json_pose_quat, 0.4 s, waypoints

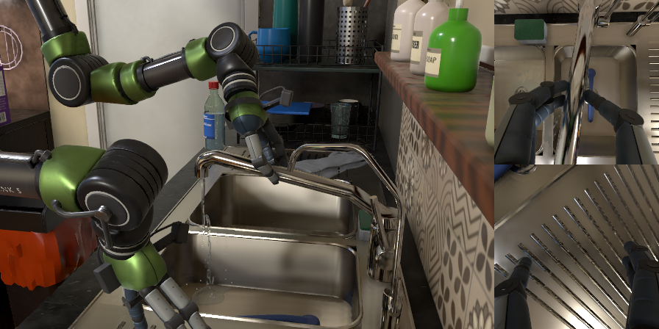R 558 -230 42, 33 7 -94, 79 -56 24, 126, tips 0 -75 146, 12 74 147, -12 74 147. L 655 75 173, 43 3 -90, -8 -99 -7, 20, tips 0 18 145, 12 -20 146, -12 -20 145. Camera 755 -736 441, -17 94 -30, 98 18 0
{"right": {"position": [0.558, -0.230, 0.042], "rotation": [0.048, 0.868, 0.466, 0.167], "gripper": 0.126, "thumb": [0.000, -0.075, 0.146], "index": [0.012, 0.074, 0.147], "middle": [-0.012, 0.074, 0.147]}, "left": {"position": [0.655, 0.075, 0.173], "rotation": [0.025, -0.975, 0.046, -0.217], "gripper": 0.020, "thumb": [0.000, 0.018, 0.145], "index": [0.012, -0.020, 0.146], "middle": [-0.012, -0.020, 0.145]}}

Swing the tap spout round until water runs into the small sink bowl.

{"right": {"position": [0.558, -0.231, 0.042], "rotation": [0.049, 0.868, 0.466, 0.168]}, "left": {"position": [0.652, 0.042, 0.174], "rotation": [0.016, -0.977, -0.020, -0.212], "gripper": 0.006, "thumb": [0.000, 0.003, 0.139], "index": [0.012, -0.005, 0.141], "middle": [-0.012, -0.013, 0.143]}}
